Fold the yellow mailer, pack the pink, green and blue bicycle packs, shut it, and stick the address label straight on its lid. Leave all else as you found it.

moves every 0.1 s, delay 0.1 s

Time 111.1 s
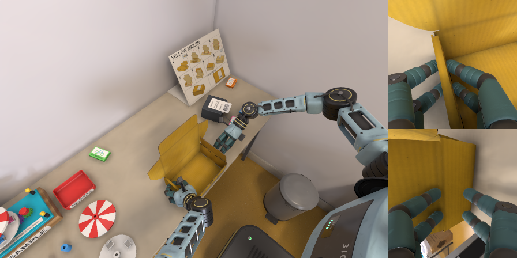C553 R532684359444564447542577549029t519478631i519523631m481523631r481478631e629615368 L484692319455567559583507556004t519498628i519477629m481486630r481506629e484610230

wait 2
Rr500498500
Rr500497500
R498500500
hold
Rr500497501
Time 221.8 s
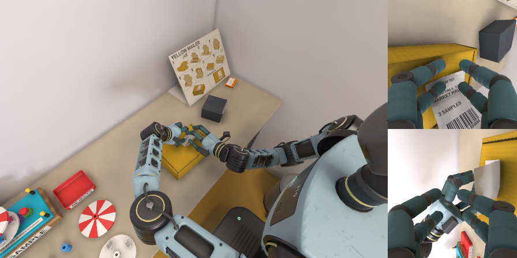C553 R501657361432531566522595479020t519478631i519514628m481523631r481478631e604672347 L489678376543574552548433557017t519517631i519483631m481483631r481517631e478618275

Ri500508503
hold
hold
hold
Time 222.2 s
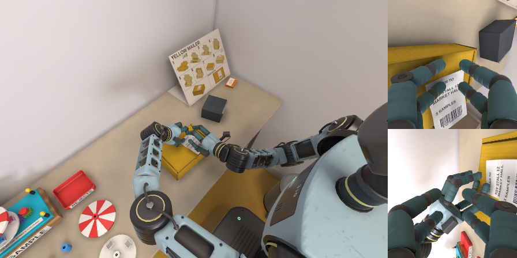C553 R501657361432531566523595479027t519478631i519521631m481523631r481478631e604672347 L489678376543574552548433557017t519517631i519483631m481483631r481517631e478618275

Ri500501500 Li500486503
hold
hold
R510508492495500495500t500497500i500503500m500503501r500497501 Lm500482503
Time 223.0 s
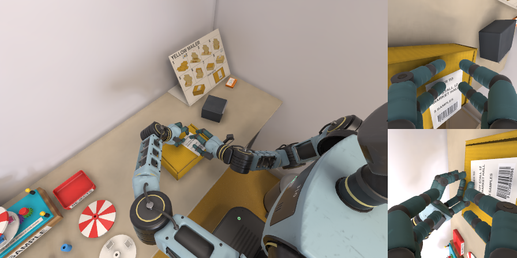C553 R507662357436543563531590470034t519475631i519525631m481525632r481476631e606673345 L489678376543574552548433557017t519517631i519483631m481483631r481517631e478618275

R513528495485500484500
R507529499485500484500
R504529502486500485500 Li500486504
R500528504489500488500e495501493
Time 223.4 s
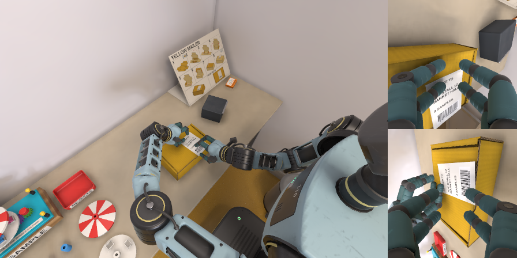C553 R512672354446565553547576454034t519475631i519525631m481525631r481475631e606674341 L489678376543574552548433557017t519517631i519483631m481483631r481517631e478618275

R498525505493500492500
R498517504496500496500 Lm500483503
hold
Li500485503
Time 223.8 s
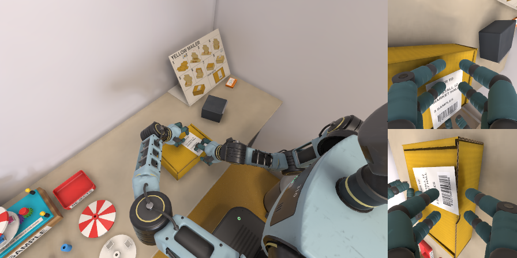C553 R512681355454576546555565447034t519475631i519525631m481525631r481475631e604674339 L489678376543574552548433557017t519517631i519484631m481483631r481517631e478617274

hold
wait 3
R499500501
Lm500484503
hold
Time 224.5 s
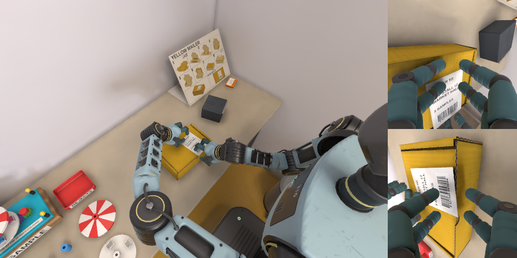C553 R512681355454576545555564447034t519475631i519525631m481525631r481475631e605674339 L489678376543574552548433557017t519517631i519484631m481483631r481517631e478617274

hold
R499501502
R497501503
R497500505 Li500484503
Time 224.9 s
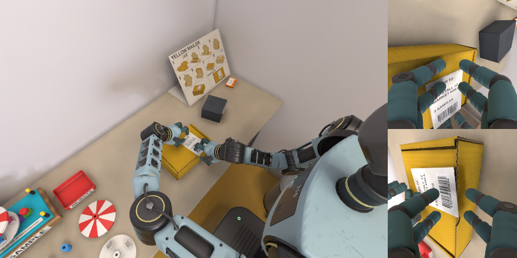C553 R512681355454576545555564447034t519475631i519525631m481525631r481475631e604674339 L489678376543574552548433557017t519517631i519484631m481483631r481517631e478617274

R497499504
R498498503
R499496501
R499495501 Li500484502m500485503
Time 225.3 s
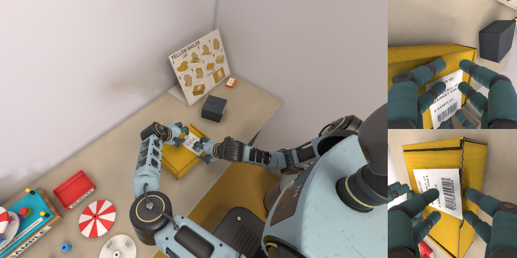C553 R511681357454576545555564447034t519475631i519525631m481525631r481475631e603674340 L489678376543574552548433557017t519517631i519484631m481483631r481517631e478617274

R500494500
R499494501
R499494501
R499494501
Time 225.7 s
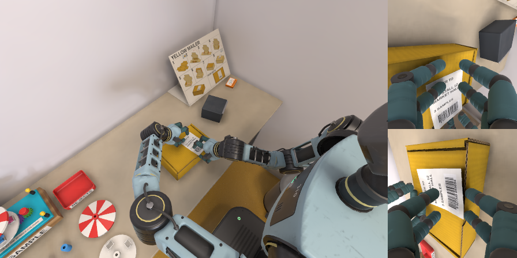C553 R511679357454576545555564447034t519475631i519525631m481525631r481475631e602673340 L489678376543574552548433557017t519517631i519483631m481483631r481517631e478618274

R499494501
R499494501
R499494501
Li500484503
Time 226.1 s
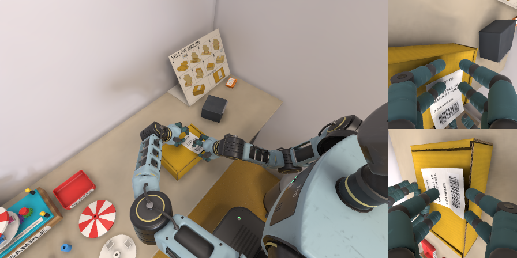C553 R510677357454576545555564447035t519475631i519526631m481525631r481475631e601673340 L489678376543574552548433557017t519517631i519483631m481483631r481517631e478618275

Lm500486503
hold
hold
R501499501497503502500
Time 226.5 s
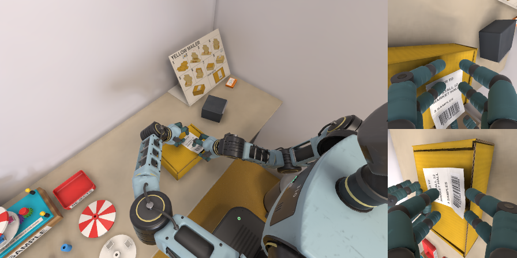C553 R510676357454576545555564447035t519475631i519526631m481525631r481475631e600673341 L489678376543574552548433557017t519517631i519483631m481483631r481517631e478618275

R501499503494505505500 Li500484504
R501498504492507508500
R500499504493506509500
R498498504496502507500
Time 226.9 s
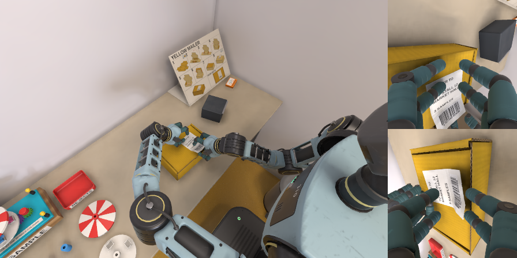C553 R510675358452576543547564439035t519475631i519526631m481525631r481475631e601673339 L489678376543574552548433557017t519517631i519483631m481483631r481517631e478618274

R496499504499496505500
R496500503503491503500e509501505
R496500503505489502500 Lm500487503
R497499501507489501500
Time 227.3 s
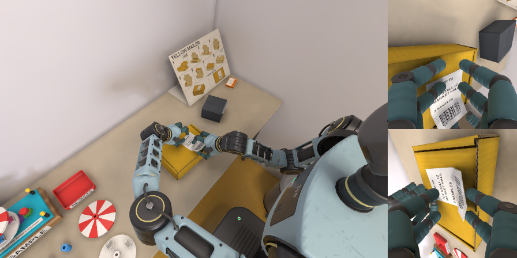C553 R509675359446574540545566440035t519475631i519526631m481525631r481475631e604674340 L489678375543574552548433557017t519517631i519483631m481483631r481517631e478617274

R497499500509491500500
R497499499511494499500
R498499499512497498500
R499499499509499499500
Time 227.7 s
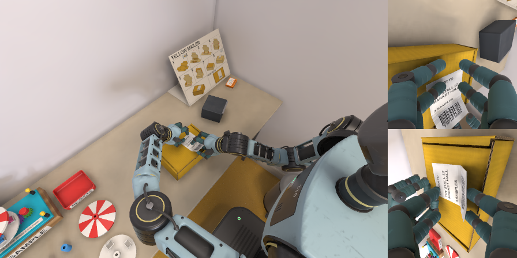C553 R508674359442569543552572454035t519475631i519526631m481525631r481475631e606674343 L489678375543574552548433557017t519517631i519484631m481483631r481517631e478618274

hold
hold
hold
R501502499t500506500i500494500m500495500r500505500 L500498498t500495500i500497503m500499502r500495500
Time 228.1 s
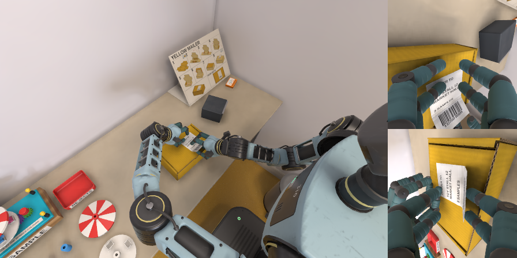C553 R508674359442567546553574459035t519475631i519526631m481525631r481475631e606673344 L489678375543574552548433557017t519517631i519484631m481483631r481517631e478618274

R501503499 L500490495i500503501m500504501
R502503498t500506500i500494500m500495500 L498489485t500497500i500503500m500503500r500497500
R503502497t500506500i500494500m500495500r500505500 L497490473500501500500t500496499i500509497m500509497r500494498
R504502496t500506500i500494500m500495500r500504500 L495496462t500493497i500514494m500514494r500489495
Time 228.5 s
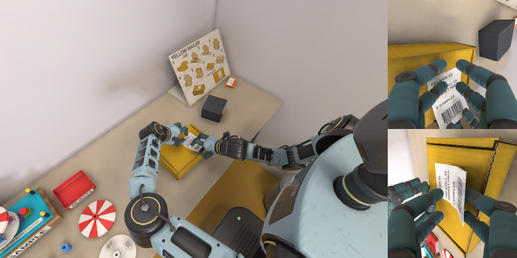C553 R508675359442567546553574458023t519481631i519520631m481520631r481479631e607674344 L488676373543574551548433557011t519512631i519486632m481485632r481513631e476616272

R504502497t500506500i500494500m500495500r500504500 L494499459t499500500i500502499m500502499r500499500
R503503498t500506500i500494500m500495500r500504500 L495505465t500502501i500498501m500498501e490498470
R503503499t500506500i500494500m500495500r500504500e502500498 L497509475e494500481
R503503498t500506500i500494500m500495500r500504500 L499514486
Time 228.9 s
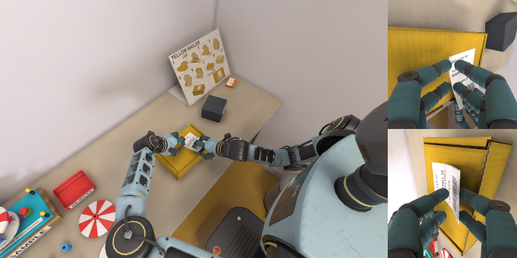C553 R509676358442567546553574458008t519489631i519513631m481515631r481484631e608674343 L486676360543574551548433557004t518511631i519491630m481490630r481510630e471614260

R503503498t500506500i500494500m500495500r500504500 L500516494
R503502498i500494500m500495500r500504500 L500511498
R503502498t500501499m500495500r500504500
Rt500501499m500495500r500504500 L501504500
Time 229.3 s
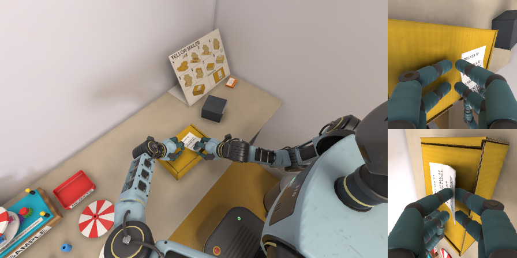C553 R510677357442567546553574459000t519493632i519508632m481509631r481488631e609674343 L485680358543574551548433556002t519511631i519493630m481491630r481511631e470615257

Rm500496500r500504500 Li500495502
Rr500504500 Li500494503m500496502
R501500500t500503499i500494498m500497499r500502499 Li500492503m500495502
Rt500507497i500489495m500492496r500507497 Lm500494502
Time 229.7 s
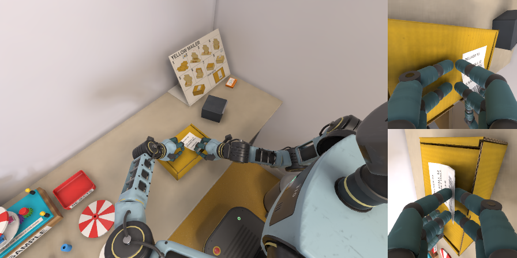C553 R510677357442567546553574459000t519493632i519507632m481506632r481491631e610674343 L485680358543574551548433557001t519511631i519494629m481492630r481511631e470616258

Rt500510495i500484492m500486493r500512494 Li500490504m500493503
Rt500511494i500484491m500486492r500514493
Rm500487493 Li500489504m500492503
Rt500510496 Li500488504m500492503
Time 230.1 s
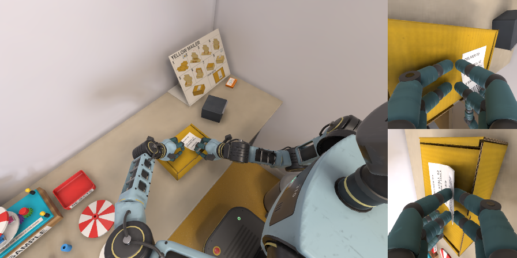C553 R510678357442567546553574459000t519494631i519505632m481504630r481492630e610674343 L485680358543574551548433556002t519511631i519493630m481492630r481511631e470615258

R501499500500500499500 Li500487504m500491503
R500495501497500496500
R498491502495500493500 L502505500i500486504m500490503
R497488503493500491500 Li500486504
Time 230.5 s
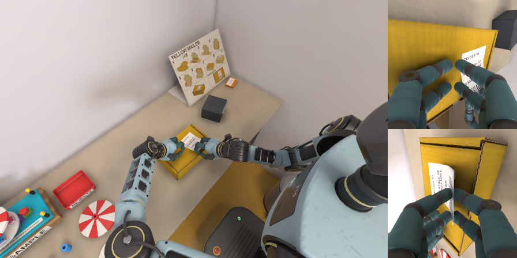C553 R510677357443568546554573458000t519494631i519505631m481504630r481492630e609674343 L485680358543574551548433556003t519511631i519492630m481491630r481511631e470615258

R496487503493500491500 Li500485505m500490504
R495487504494500492500 Li500484505m500489504
R495487503495500494500 Li500483505
R495487504496500495500 Li500483505m500488504
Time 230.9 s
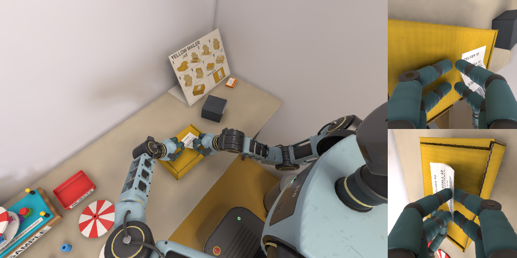C553 R508673359451578539561563452000t519494631i519505632m481504630r481492630e600672343 L485680358543574551548433556003t519511631i519492630m481491630r481511631e470615258

R495488503497500497500 Li500482505
R495487504498500498500 Li500481505
R495488504498500498500 Lm500487504
R495488505 Li500480505
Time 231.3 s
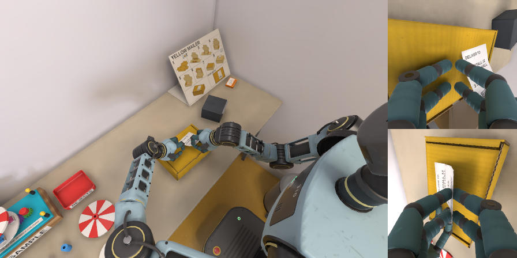C553 R506669360454581536564559450000t519494631i519505631m481504630r481493630e593670344 L486680358543574551548433556003t519511631i519492630m481491631r481511631e470615258

R496488504 Lm500487504
R497488503 L501506500i500480505
R497487503501500501500e492497499 Li500479505m500486504
R498487502505500506500
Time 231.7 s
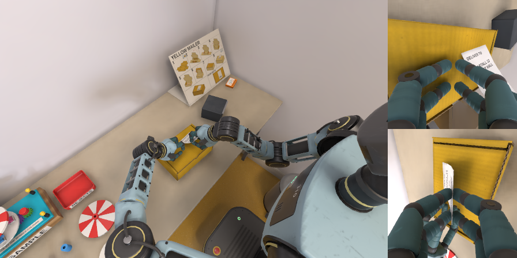C553 R505665361455582536564557449000t519494631i519505631m481504630r481493630e589668345 L486680358543574551548433556004t519511631i519491630m481490631r481511631e470615258

R499487501509500511500 Li500478505
R501488500512500515500
R502489499512500516500 Li500477505
R501492499508500512500 Lm500486504
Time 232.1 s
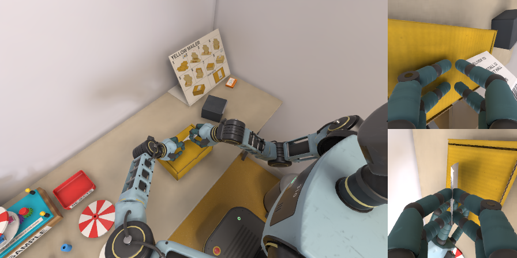C553 R504660362445571544556570456000t519494631i519505631m481504630r481492630e591669346 L486680358543574551548433556004t519511631i519491630m481490631r481511631e471615258

hold
Rt500510495i500485493 Li500477505
hold
Li500476505
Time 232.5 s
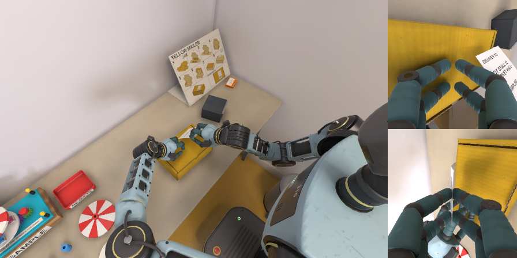C553 R504658362440564548550577460000t519494631i519505632m481504630r481493630e596670347 L486680358543574551548433556005t519511631i519491630m481489631r481511631e471615258

L500505500m500486504
L498496499i500475506m500486505
R500501500501500500500 L494486498499501500500
R498506497504502504500 L485477498
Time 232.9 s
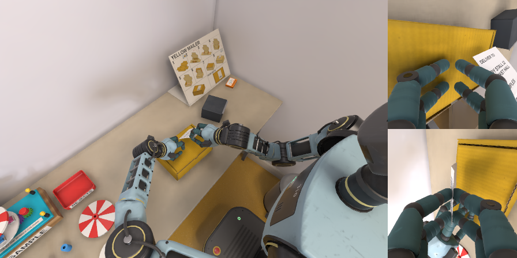C553 R504658362440564548550577460000t519494631i519506632m481504630r481493630e596670346 L485679358543574551548433556009t519511631i519486632m481486633r481511631e470615258

R495511494508505508500 L479474499500502500500m500493501
R494515492510506511500 L483480499i500493500m500507497
R494516491511507512500 L492488499i500514497m500511496
R494516491511506513500e513505491 Li500520495m500511496
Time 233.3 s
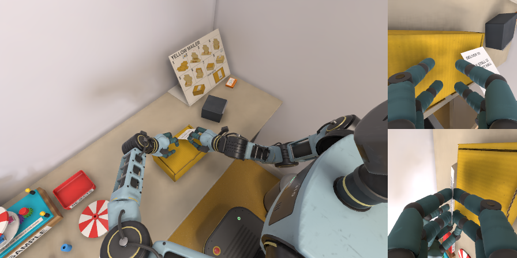C553 R502662360438554556541584465000t519494631i519506632m481504630r481493630e599672346 L479671358545574550549433555027t519511631i519468636m481480634r481511631e470613257

R494515492510506512500 Li500518496
R496511494507504508500
L501500500
Li500502499m500501500
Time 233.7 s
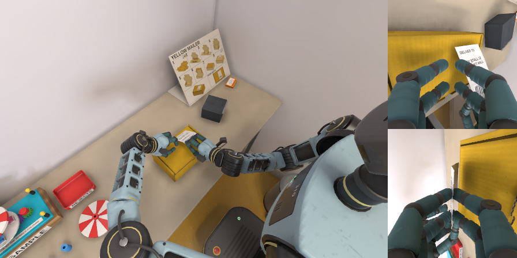C553 R500667358436540566529592472000t519494631i519506632m481504630r481493630e603673343 L479671358545574550550433555008t519511631i519487632m481488631r481511631e470612257

hold
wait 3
R502499499
hold
hold
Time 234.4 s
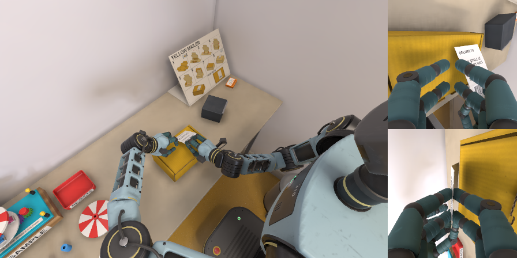C553 R500667358436539566528592472000t519494631i519506632m481504630r481493630e603673343 L479671358545574550550433555006t519511631i519489631m481489631r481511631e470612257

hold
R501504500500499500500
R501509501
R502512500498499498500
R503513499496499496500
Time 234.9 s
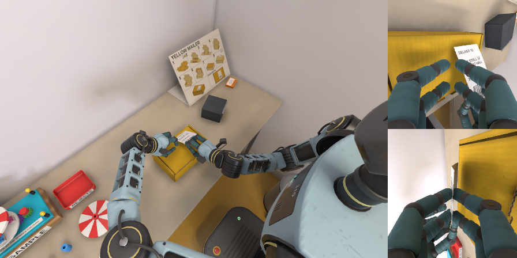C553 R500668358436540566529592473000t519494631i519506632m481504630r481493630e604673343 L479671358545574550550433555006t519511631i519489631m481489631r481511631e470612257

R504512497493499493500
R505511497491499490500
R504511497488500488500
R503511498487500487500 L503500502500501500500
